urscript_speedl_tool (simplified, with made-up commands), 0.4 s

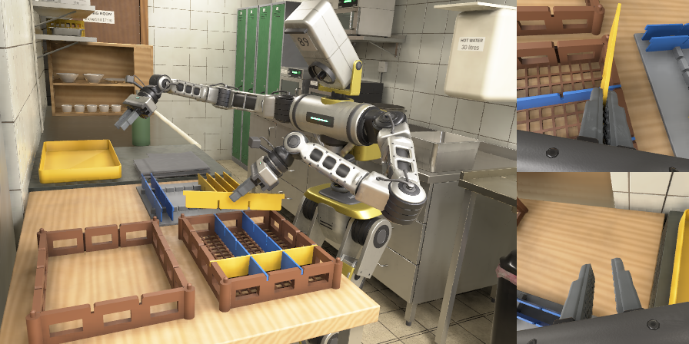R -438 269 1389, -50 64 -58, -76 0 65, 20. L -41 372 1048, -73 68 -4, -5 0 100, 3. Base. Camera 497, 2 28 96, 100 -6 0

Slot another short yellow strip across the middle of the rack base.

right: speedl(in_tool([0.000, 0.000, 0.000, 0.00, 0.00, 0.00]), a=5)
right: rq_move(208)
left: speedl(in_tool([-0.045, -0.163, -0.045, 0.51, 0.02, -0.48]), a=5)
left: rq_move(254)
set_base([0.000, 0.000, 0.000])
